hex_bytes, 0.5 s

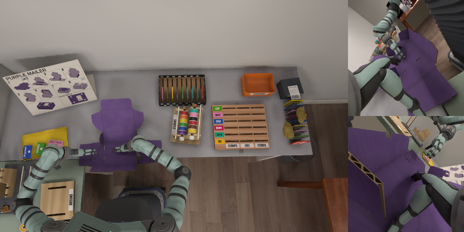R -299 1409 178, -2 100 0, -100 -2 -3, 81, tips 13 -32 88, 18 110 89, 3 111 90. L -534 1347 148, 6 100 4, -98 7 -17, 81, tips 13 31 89, 18 -110 90, 3 -110 91. Base. Camera 2206, -1 96 27, 100 1 0

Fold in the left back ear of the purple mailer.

8038007F88237F581400080080080080080080080C7FB80CD607237A68DC6F9774000800800800800800800800800800800800800
